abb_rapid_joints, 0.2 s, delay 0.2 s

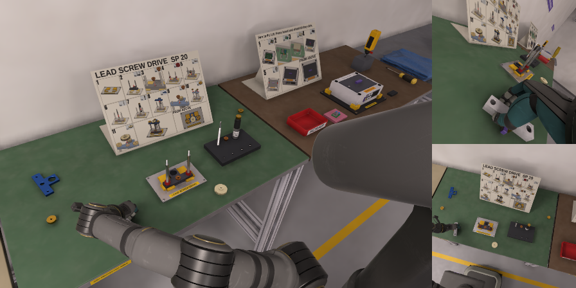R joints 101 -51 128 89 -2 57 119, 485 226 16, 25 8 -97, 29 -96 0, 17, tips 13 25 104, 18 54 105, 4 54 105. Torso joints 497. Base. Camera -50 362 788, 57 -49 -66, -59 -80 9
MoveAbsJ [100.8,-51.0,127.7,89.0,-1.8,56.7,118.5], vmax, fine, tool0;
g_MoveTo 16.8;
Set_thumb [13.1,24.6,104.1];
Set_index [18.0,53.8,105.2];
Set_middle [3.9,54.3,105.1];
Set_torso [497.1];
Set_base [0.0,0.0,0.0];

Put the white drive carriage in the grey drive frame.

MoveAbsJ [98.4,-42.9,124.1,92.3,-5.8,55.7,110.7], vmax, fine, tool0;
g_MoveTo 2.1;
Set_thumb [14.7,41.8,98.2];
Set_index [17.4,43.4,101.8];
Set_middle [3.3,48.4,103.2];
Set_base [0.1,0.0,0.0];
